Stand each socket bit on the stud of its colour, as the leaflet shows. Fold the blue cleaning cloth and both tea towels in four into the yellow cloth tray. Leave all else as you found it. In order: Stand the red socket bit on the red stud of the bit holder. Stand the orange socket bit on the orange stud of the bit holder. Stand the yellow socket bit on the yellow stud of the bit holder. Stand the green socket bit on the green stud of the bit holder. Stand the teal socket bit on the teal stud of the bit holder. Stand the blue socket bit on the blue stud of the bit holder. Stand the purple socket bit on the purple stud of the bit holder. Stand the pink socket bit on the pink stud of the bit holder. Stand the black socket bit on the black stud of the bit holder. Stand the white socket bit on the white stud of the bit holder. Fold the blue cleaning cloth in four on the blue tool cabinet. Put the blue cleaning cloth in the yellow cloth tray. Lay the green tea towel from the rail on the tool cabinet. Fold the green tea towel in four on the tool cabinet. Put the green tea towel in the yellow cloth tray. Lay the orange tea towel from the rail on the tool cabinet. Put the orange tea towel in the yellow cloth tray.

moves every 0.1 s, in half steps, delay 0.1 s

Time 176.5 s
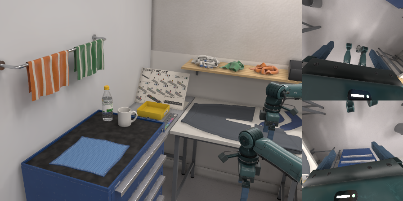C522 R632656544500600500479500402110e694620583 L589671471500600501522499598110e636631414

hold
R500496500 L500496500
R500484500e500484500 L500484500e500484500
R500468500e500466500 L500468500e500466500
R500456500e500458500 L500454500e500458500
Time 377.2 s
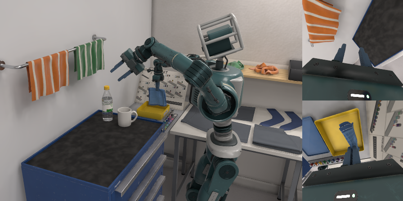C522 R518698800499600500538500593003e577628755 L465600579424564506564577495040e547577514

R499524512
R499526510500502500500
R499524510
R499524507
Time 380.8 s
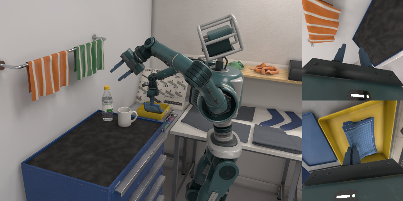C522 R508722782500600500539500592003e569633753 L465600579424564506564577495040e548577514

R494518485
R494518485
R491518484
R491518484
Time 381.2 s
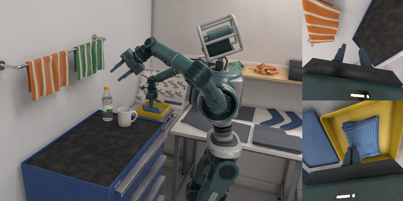C522 R507726778500600500539500592003e567634753 L465600579424564506564577495040e548577514

R495520487
R496522488
R495522491
R496522493
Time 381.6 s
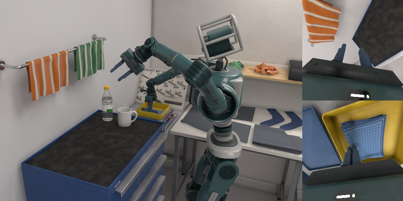C522 R505730775500600500539500592003e565636752 L465600579424564506564577495040e548577514

R498518496
R498512496
R499506498
hold
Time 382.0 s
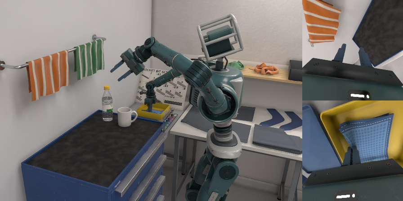C522 R505734774500600500539500592003e563638751 L465600579424564506564577495040e548577514

R500500500
hold
R500500500500500500519
R501498502500498500500
R504494503500498500525
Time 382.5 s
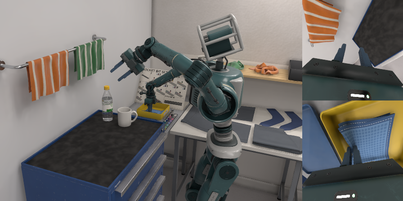C522 R504734774500600500539500592011e563638751 L465600579424564506564577495040e548577514

R505490504
R502486504
R501484502
R500484500
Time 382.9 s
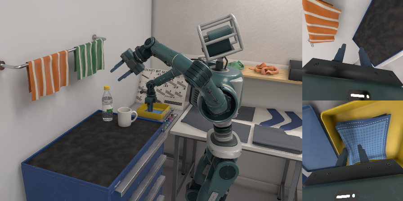C522 R505732775500600500538500592032e564637751 L465600579424564506564577495040e548577514

R498484501
R500484500
R500484500
R500482500500500500503
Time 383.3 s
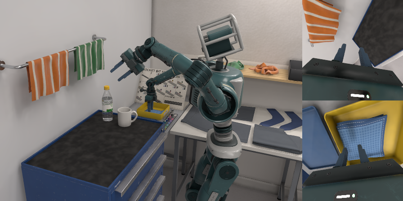C522 R505728775500600500538500592032e566635752 L465600579424564506564577495040e548577514

R500482500
R500484500
R500488500
R500492500
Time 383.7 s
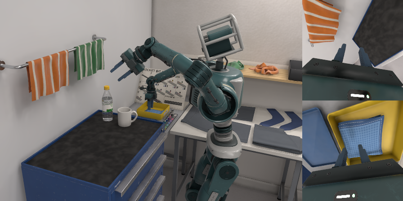C522 R505725775500600500539500592035e567634753 L465600579424564506564577495040e548577514

R500496500
R500498500
hold
hold
R501488497500502500500
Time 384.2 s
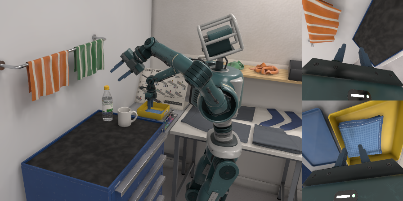C522 R505724775500600500539500592035e568633753 L465600579424564506564577495040e548577514

R503472494500504500500
R505458488500508500500
R506446486500510500500
R505440484500510500500
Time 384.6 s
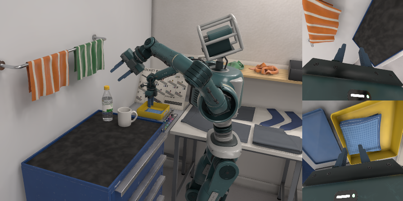C522 R506718773500600500542500591035e571631754 L465600579424564506564577495040e548577514

R505440484499508498500
R506442486499508498500
R504444486500510500500
R505456488500508500500
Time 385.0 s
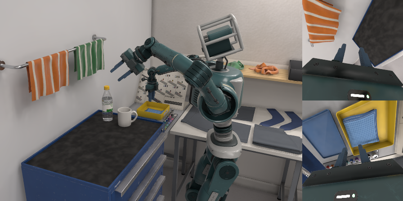C522 R507705770500600500548500588035e577628755 L465600579424564506564577495040e548577514

R502468492500504500500
R503484496
R499494498499502498500
hold
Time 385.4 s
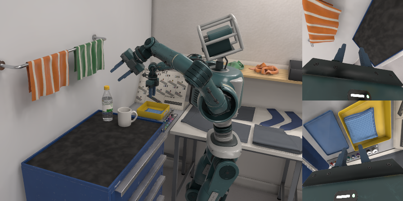C522 R508698768500600500551500586035e580627756 L465600579424564506564577495040e548577514

R499500498500500500500
hold
hold
R498488488499504503500 L499500503
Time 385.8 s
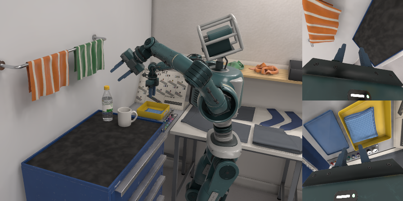C522 R508697768500600500552500585035e580627756 L465600579424564506564577495040e548577514

R494472472500512504500 L498498508501502502500
R491456453500518509500 L495496512501504502500
R490444439499522512500 L494496514499504503497
R489440438499524512500 L495496516500504504497
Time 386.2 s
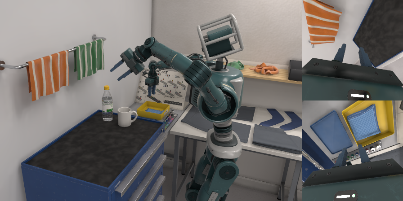C522 R506692762496600500559502581035e582627756 L464599581423564507563577495040e547577515

R488440436499524512500 L495496516500504504500
R488440436499524512500 L492498515501504502500
R488440436499524512500 L492498515501504502500
R488440436499524512500 L494496514502504504500
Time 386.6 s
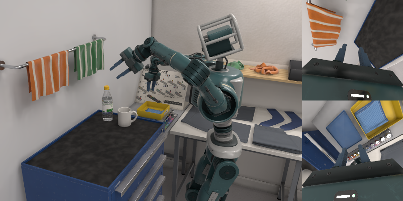C522 R504678747486599502572508569035e585626756 L463599584422562509561579493037e546577517

R488438436499524512500 L495496516500504504500
R490438435499524512500e481482499 L493496517499506503500e494498506
R489440438499524512500 L493496517501506502500e495496507
R487440439499524512500 L495496516502504504500
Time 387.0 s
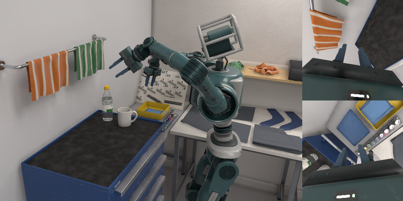C522 R501664733478597506582516554035e583623756 L461598588421560512559580491037e544576518

R487442439499524512500 L495496516500504504500
R485440438500524513500 L492496518500504504500
R480438438499524514500 L489494522502504504500
R471438441496522518500 L485492526503506505500
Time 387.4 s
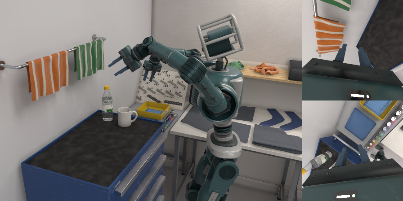C522 R498651719470595511589524539035e574618755 L460597591420558515557582489037e543575520

R463438445493522524500 L479490529502506508500
R460438447492522527500 L477488533501504511500
R458438448492522527500e458462477 L478488535503504510500
R455438447492522527500 L477488537503506510500
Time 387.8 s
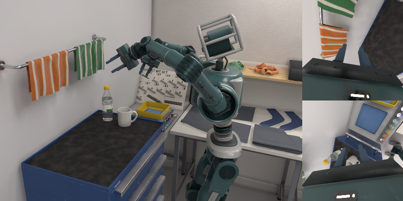C522 R491637707456589513589541522035e564612751 L456595598417553519552585488037e540575524

R456438448492520527500 L478488535503506510500
R456436448492520527500 L478488535503506510500
R456436448492522527500 L476486536504506512500e488496525
R456436448493522529500 L476488536504506512500
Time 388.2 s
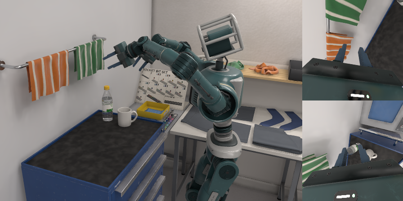C522 R481623695441579517581559505035e554603744 L451592606415546523545589488037e536574529

R457434450495522528500 L476488536503506510500
R458436452494522526500e462456450 L478488535503506510500
R459440454492520527500 L478488535503506510500
R459442461496516530500 L476488536504504512500
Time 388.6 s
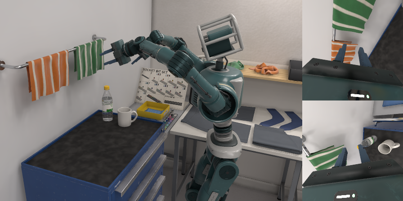C522 R471609684430567524566574488035e544595733 L445589614412539528537592489037e533574534

R454446470501512531500 L474486537503504514500
R453452484505508531500 L472488538504504516500
R453458493511502533500 L471488538507504517500
R454458500512500535500 L471488538507502517500e468526524
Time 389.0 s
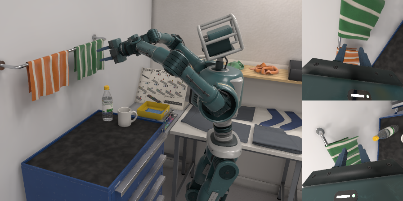C522 R462596677419549532546587482035e539589725 L440586622410529532528596490037e528575540

R455460501512498535500 L471488538507502517500e461536521
R454462502514500534500 L470488537508502519500e462538523
R455462501514500534500 L471488534508502519500e465538523
R466468500511500528500 L477490528506502515500e472534520
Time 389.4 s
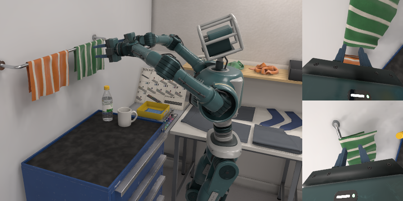C522 R451588678410524535522597491035e537590722 L433584630408516535515599495037e521581546

R478478501508498519500 L484492520503502510500e478526514
R489488501503498510500 L494496510501500506500
R496496502502500504500
hold
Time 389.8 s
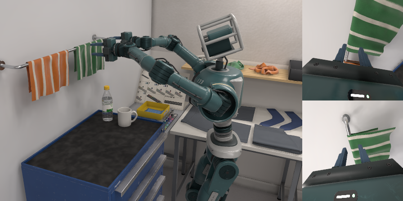C522 R446582678407508536507600497035e535590721 L429582635407507536507600497037e516587549

hold
hold
hold
R496502500498500501503 L493500499
R488502502498500501504 L487500500e490516503
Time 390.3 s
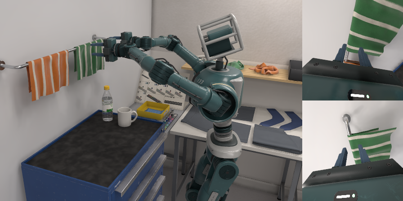C522 R446582678407507536507600498035e535590721 L429582635407507536506600497037e516587549

R479504502 L479502502501502502500e485526506
R475506504501500502500 L472502499501502502503e481530508
R475504504 L470502500e481532510
R475502504501500502503 L471502502501500502500e483530514
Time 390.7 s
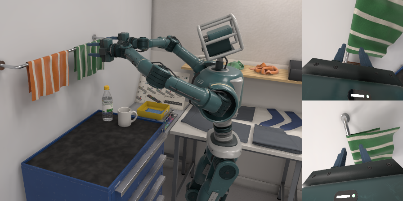C522 R441583679407506536506600497039e534591720 L424582635407506537506600498040e513591550

R473504505 L472502504e490520515
R472504508 L472502504
R472502508 L473500505
R472500508 L472500508
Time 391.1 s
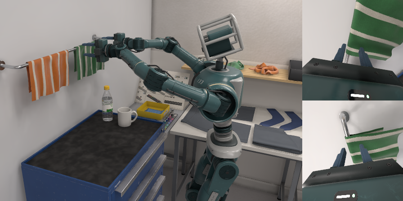C522 R435584680407506536505600498042e532593719 L418583635407506537505600498040e510596554

R473500510 L473500510
R475500509 L473502510
R480500509 L480500509
R485500506 L487500505
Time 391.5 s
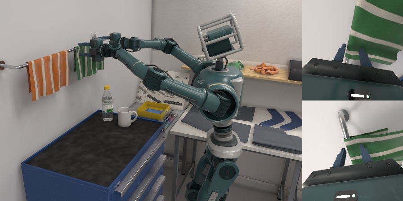C522 R429584682407506536505600498042e530594717 L412583637407505537505600498040e509597560

L494500501
L498500501
hold
hold
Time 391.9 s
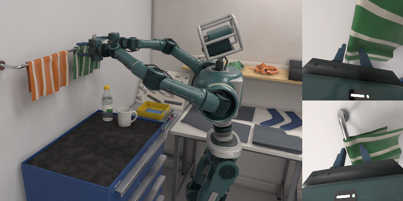C522 R428584683407506536505600498042e529594717 L411583638407505537505600498040e509598562

R499500503500500500497 L500500500500500500497
R500500500500500500496 L500500500500500500496
R500500500
R500500500500500500497 L500500500500500500497
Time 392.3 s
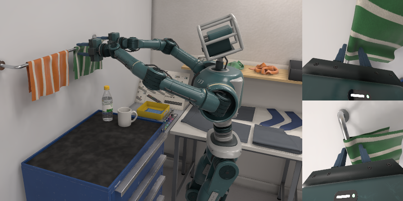C522 R428584683407506536505600498038e529594717 L411583638407505537505600498036e509598562

hold
R500500500500500500497 L500500500500500500497
hold
R500500500500500500497 L500500500500500500497
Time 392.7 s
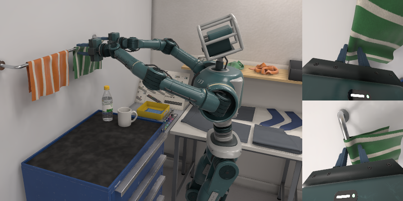C522 R428584683407506536505600498032e529594717 L411583638407505537505600498031e509598562

Re504492498
R500500500500500500497 L500502500500500500497
hold
R498502501500500500497 L497506499500500500497
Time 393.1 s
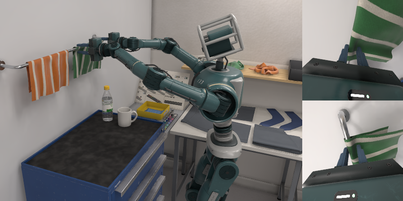C522 R428584683407505536505600498026e530593717 L411582638407505537505600498025e509598562

hold
R498504501500500500497
hold
R497508499499500498497
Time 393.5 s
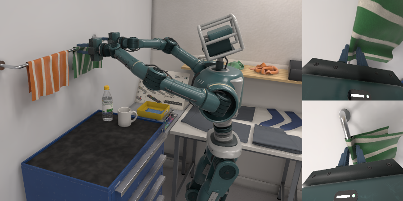C522 R428583683407504536504600498021e530593717 L411582638407504537504600499023e509598562

hold
L497508499499500498497
L498508501499500498509
L498510501498498496497
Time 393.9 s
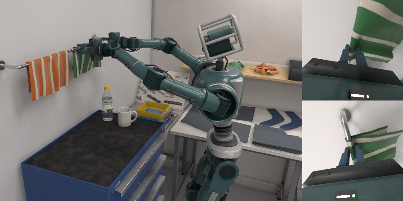C522 R428583683407504536504600498019e530593717 L411582638407504537503600499021e509598562

hold
hold
hold
hold
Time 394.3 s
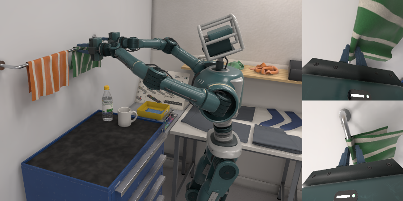C522 R428583683407504536504600498019e530593717 L411581638407504536504600498019e509597562

hold
hold
hold
hold
hold
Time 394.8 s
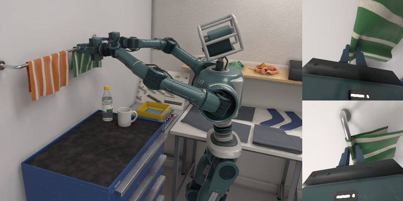C522 R428583683407504536504600498019e530593717 L411581638407504536504600498019e509598562

hold
hold
hold
hold
R497510499499500498509 L496512500501500497509
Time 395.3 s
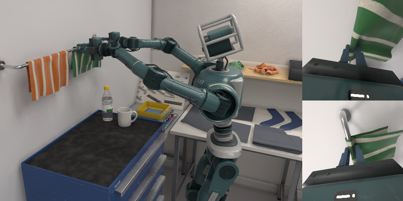C522 R428583683407504536504600498019e530593716 L411581638407504536504600498019e509598562

R497512499 L496514500
R496512500
R495504503 L496504502
R493504504 L492506502
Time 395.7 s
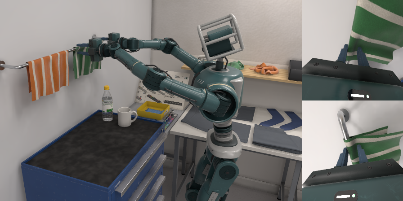C522 R428584683407505536504600498028e530594717 L411583638407505536504600499029e509598562

R490504503 L490506503
R490504503 L491504505
R490504503 L491504505
R492504502 L490504503
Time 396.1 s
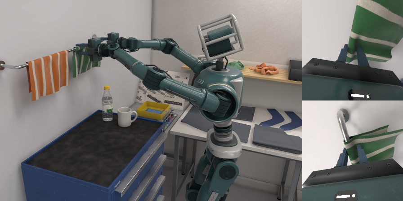C522 R427584683407505536504600498028e529594716 L409583639407505536505600499029e508598564

R492502502 L492504502
L494504501
hold
hold
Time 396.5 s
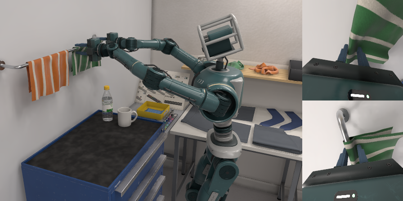C522 R426584684407505536504600498028e529594716 L408583639407505536505600499029e508599565

hold
hold
hold
hold
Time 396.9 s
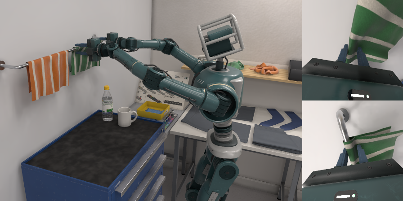C522 R426584684407505536504600498028e529594716 L408583639407505536505600499029e508599565

hold
hold
hold
hold
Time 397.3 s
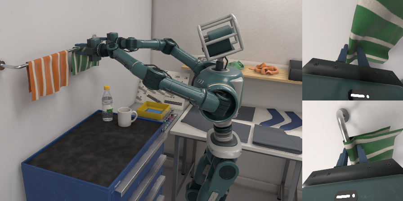C522 R426584684407505536504600498028e529594716 L408583639407505536505600499029e508599565

hold
hold
hold
hold
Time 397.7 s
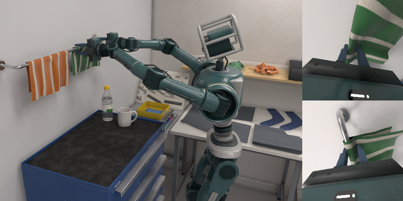C522 R426584684407505536504600498028e529594716 L408583639407505536505600499029e508599565

hold
hold
hold
hold
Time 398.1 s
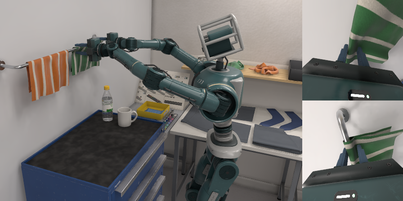C522 R426584684407505536504600498028e529594716 L408583639407505536505600499029e508599565

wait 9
R498498501499500498497 L498500501499500498497
R498496501 L498496501
R498492501 L496496502500500500497
R498492501500500500497 L498494501
R500494500 L500496500500500500497
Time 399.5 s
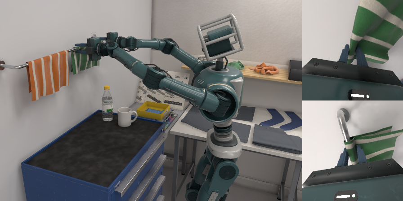C522 R425583684407506536505600497025e529594716 L408582639407505536505600498023e508598566

R500498500501500502497
R502500499 L502498499500500500497
R504500498500500500497 L505498497
R508498498 L507500496500500500497
